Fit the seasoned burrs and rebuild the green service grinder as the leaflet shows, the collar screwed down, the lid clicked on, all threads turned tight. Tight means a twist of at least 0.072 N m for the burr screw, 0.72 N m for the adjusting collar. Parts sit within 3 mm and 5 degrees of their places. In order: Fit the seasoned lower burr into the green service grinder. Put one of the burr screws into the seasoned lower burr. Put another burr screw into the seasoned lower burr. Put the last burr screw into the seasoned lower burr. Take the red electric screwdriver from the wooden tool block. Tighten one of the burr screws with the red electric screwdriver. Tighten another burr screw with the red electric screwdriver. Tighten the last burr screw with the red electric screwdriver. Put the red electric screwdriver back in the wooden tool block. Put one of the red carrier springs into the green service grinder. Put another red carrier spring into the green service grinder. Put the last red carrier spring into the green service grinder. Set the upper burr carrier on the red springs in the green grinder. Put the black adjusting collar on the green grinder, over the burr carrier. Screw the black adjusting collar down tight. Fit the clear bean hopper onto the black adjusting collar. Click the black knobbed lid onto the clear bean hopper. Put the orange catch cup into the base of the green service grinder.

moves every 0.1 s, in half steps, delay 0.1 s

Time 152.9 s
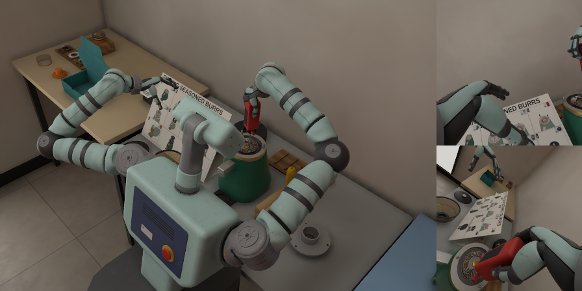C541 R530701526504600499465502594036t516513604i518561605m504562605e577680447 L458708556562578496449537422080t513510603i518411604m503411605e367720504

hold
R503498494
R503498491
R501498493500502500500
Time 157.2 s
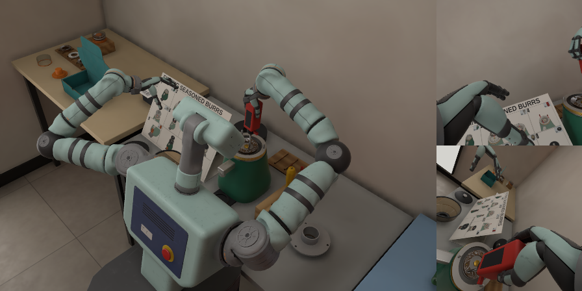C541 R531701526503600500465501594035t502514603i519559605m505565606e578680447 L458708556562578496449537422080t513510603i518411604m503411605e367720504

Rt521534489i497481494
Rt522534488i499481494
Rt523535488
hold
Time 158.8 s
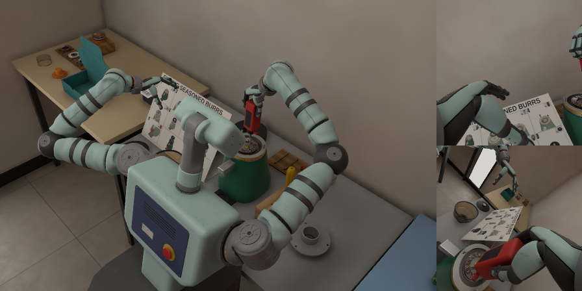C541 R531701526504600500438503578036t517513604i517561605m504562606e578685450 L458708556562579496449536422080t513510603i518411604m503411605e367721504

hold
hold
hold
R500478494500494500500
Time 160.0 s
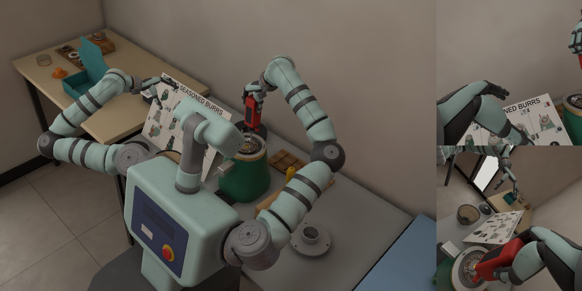C541 R531697526504600500433503574036t513514604i516562605m503563606e576684452 L458708556562579496449536422080t513510603i518411604m503411605e367721504

hold
hold
hold
hold
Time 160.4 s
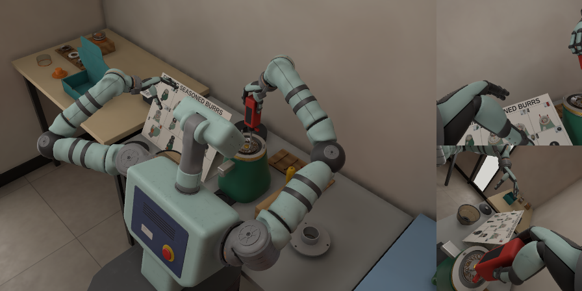C541 R531697526504600500433503574036t513513604i516562605m503563606e576684452 L458708556562578496449537422080t513510603i518411604m503411605e367721504

hold
hold
Rt501533489
hold
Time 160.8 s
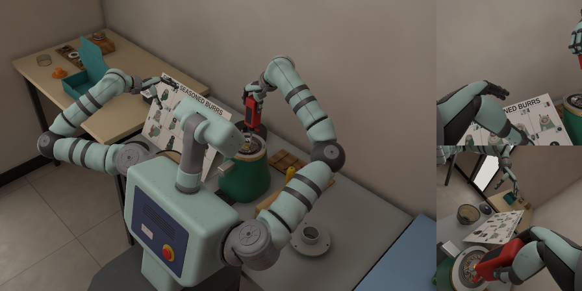C541 R531697526504600500433503574036t513513604i516562605m503563606e576684452 L458708556562579496449536422080t513510603i518411604m503411605e367721504

hold
R500474497
R503458491
R513480471
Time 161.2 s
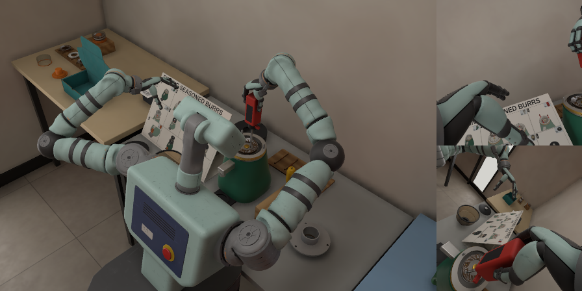C541 R531693526504600500433503575036t512514604i516562605m503563606e575682451 L458708556562579496449536422080t513510603i518411604m503411605e367721504

R528514450503500500500
R539540438
R543554433
R542560432
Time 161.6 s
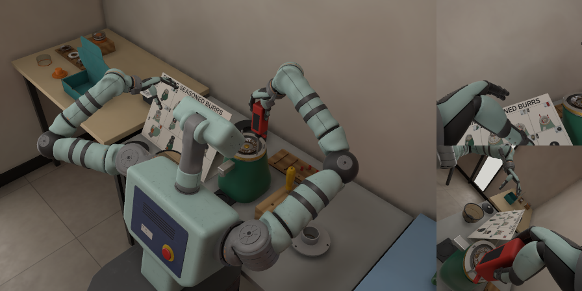C541 R539701514504600502433501575036t512514604i516562605m503563606e587689441 L458708556562579496449537422080t513510603i518411604m503411605e367721504

R537562434500500497500
R536566435
R533566438
R529560445
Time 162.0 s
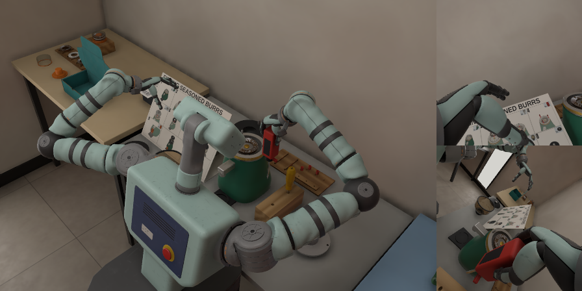C541 R546714502505600502434502575036t512514604i516562605m503563606e595696430 L458708556562578496449537422080t513510603i518411604m503411605e367721504

R527552454500500500500
R519542465
R511532477
R505516489
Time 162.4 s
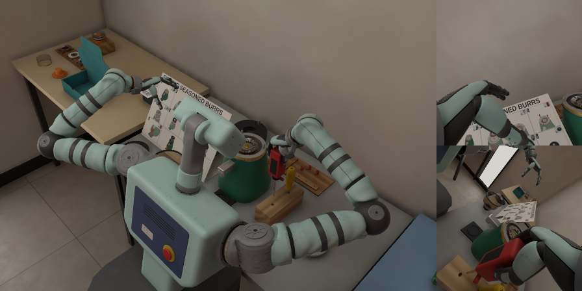C541 R551727493505600503434501575036t512514604i516562605m503563606e601706417 L458708556562578496449537422080t513510603i518411604m503411605e367721504

hold
hold
hold
hold
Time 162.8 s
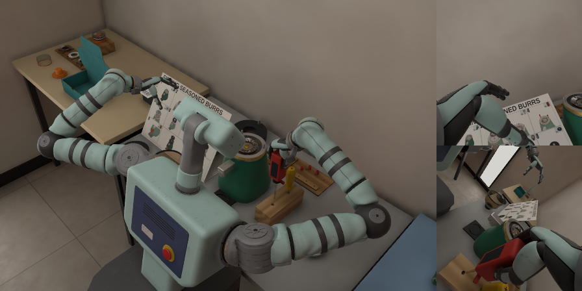C541 R552728493505600502434502575036t512514604i516562605m503563606e601707417 L458708556562578496449537422080t513510603i518411604m503411605e367721504

R498502496
R496510496
R496514496
R497514497
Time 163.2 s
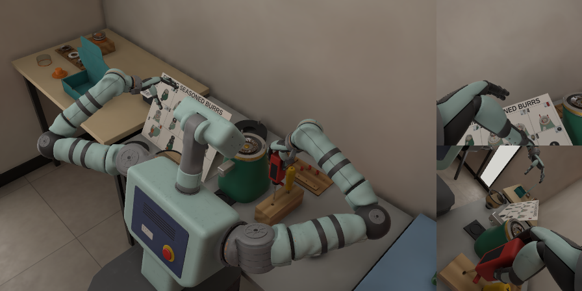C541 R551730493505600502434502575036t512514604i516562605m503563606e601708416 L458708556562579496449537422080t513510603i518411604m503411605e367721504

R497512497
R497510497
R497504497
R498498496
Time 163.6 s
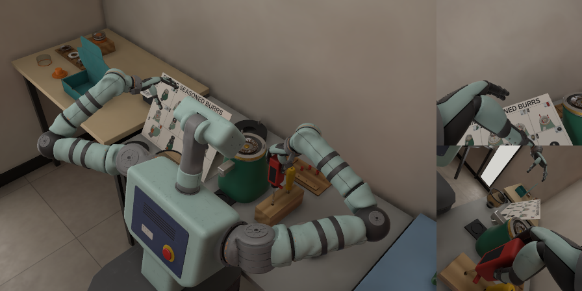C541 R551733493505600502434502575036t512514604i516562605m503563606e602710417 L458708556562579496449537422080t513510603i518411604m503411605e367721504

hold
hold
R500496497
R500500497
R500504497
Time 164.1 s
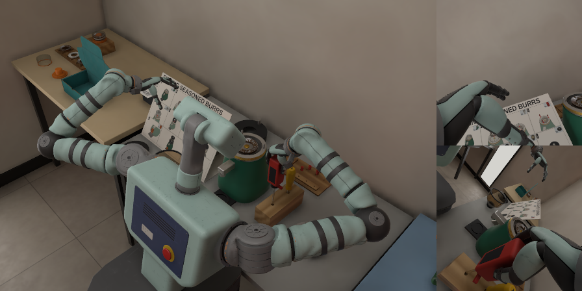C541 R551734493505600502434502575036t512514604i516562605m503563606e602710416 L458708556562578496449537422080t513510603i518411604m503411605e367721504

R500506497
R500508497
R500508497
R500506497
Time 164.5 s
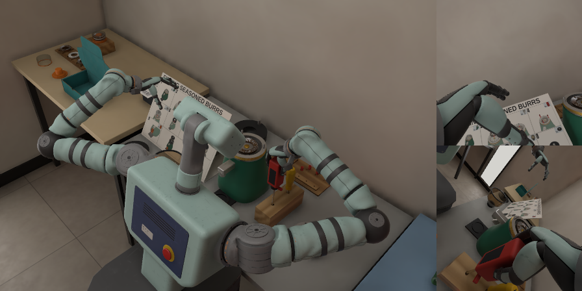C541 R551736493505600502434502575036t512514604i516562605m503563606e602712416 L458708556562579496449537422080t513510603i518411604m503411605e367721504

R500502497
hold
R498496496
hold
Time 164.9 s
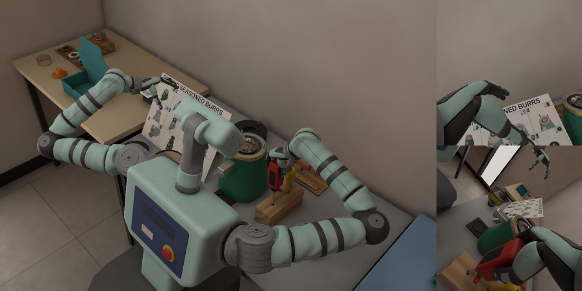C541 R551737493505600502434502575036t512514604i516562605m503563606e602713416 L458708556562579496449537422080t513510603i518411604m503411605e367721504

hold
R500508497
R500524497
R500534497
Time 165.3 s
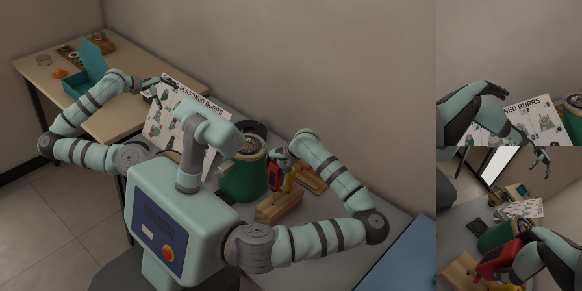C541 R551738493505600502434502575036t512514604i516562605m503563606e602713416 L458708556562578496449537422080t513510603i518411604m503411605e367721504

R500538497
R500536497
R498532496
R498520496
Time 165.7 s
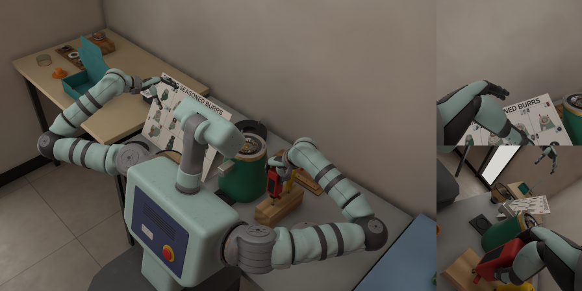C541 R551747493505600502434502575036t512514604i516562605m503563606e602719415 L458708556562579496449536422080t513510603i518411604m503411605e367721504

hold
R500496497
hold
R500498497t503529492i501480494m501490497
Rt501514498i500491498m500495499
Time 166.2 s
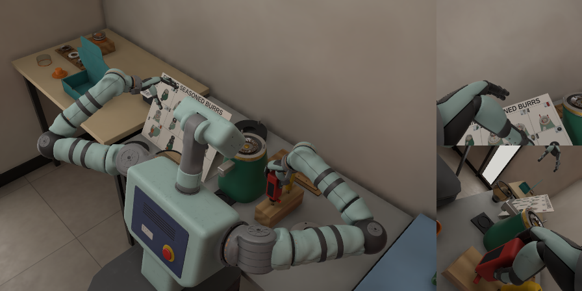C541 R551751493505600502434502575036t512514604i517562605m503563606e602721415 L458708556562578496449537422080t513510603i518411604m503411605e367721504

Rt500499500i499500500m499500500
R500496497i499501500m500501500
Rt500499500i500502500m500502500
Rt500499500i500502500m500502500
Rt500497500i500504500m500504500
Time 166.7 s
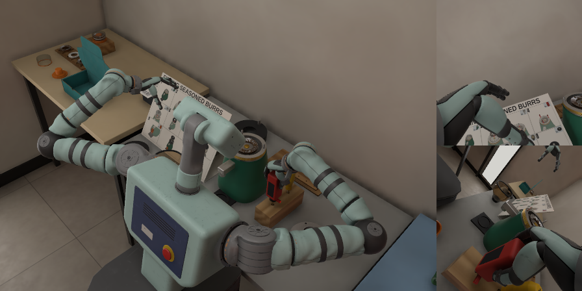C541 R551751493505600502434502575041t511510605i517564606m503565606e602721415 L458708556562578496449537422080t513510603i518411604m503411605e367721504

Rt501494500i500508500m500508500
Rt501490500i501513500m500512500
Rt501491500i501511500
Rm501506499
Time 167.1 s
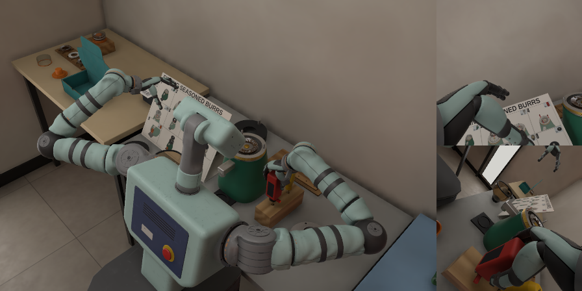C541 R551751493505600502434502575059t512503605i517575606m503575606e602721415 L458708556562578496449537422080t513510603i518411604m503411605e367721504

Rt500498500
hold
hold
L507468501e509492528
L511440505e516478545
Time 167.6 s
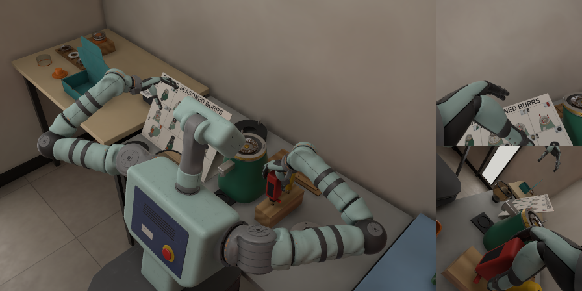C541 R551751493505600502434502575067t512499605i518579606m504579605e602721415 L458707556562579496449536422080t513510603i518411604m503411605e368720506

L507424501e517464540
L501420493500498500500e517468538
L498430487e517480535
L495448487e511488524
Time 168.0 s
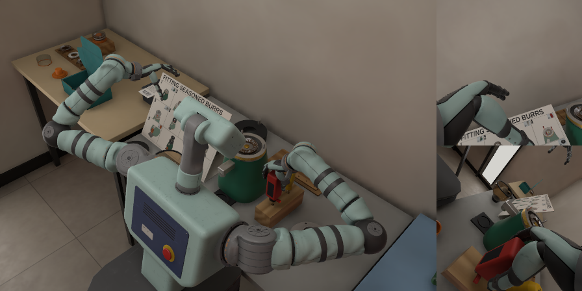C541 R551750493505600502434502575067t512499605i518579606m504579605e602721415 L459691556562579497449536422080t513510603i518411604m503411605e371714514

L494472492e506492511
hold
hold
hold
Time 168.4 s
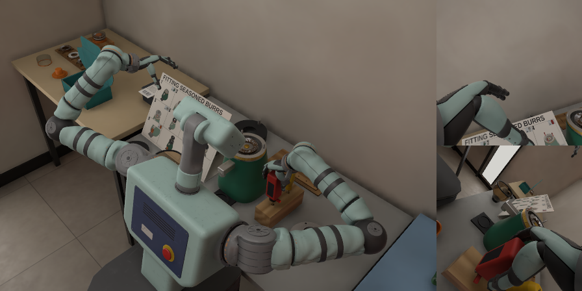C541 R551751493505600502434502575067t512499605i518579606m504579605e602721415 L459687555562579497449536422080t513510603i518411604m503411605e372713515

R498472496
R497446497
R496434496
R497430494501502501500
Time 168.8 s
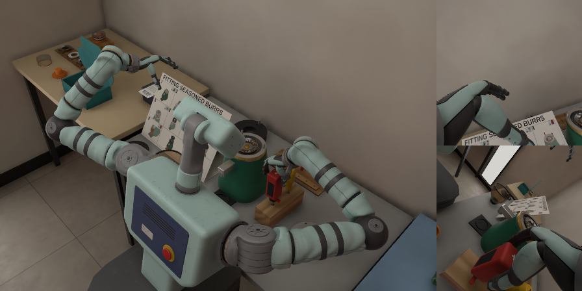C541 R550741493505600502434502575067t512499605i518579606m504579605e602715416 L459687555562579497449536422080t513510603i518411604m503411605e372713515

R500426494502508510500
R503422491503514520500
R505410489505520527500
R507402484505522527500 L501496496
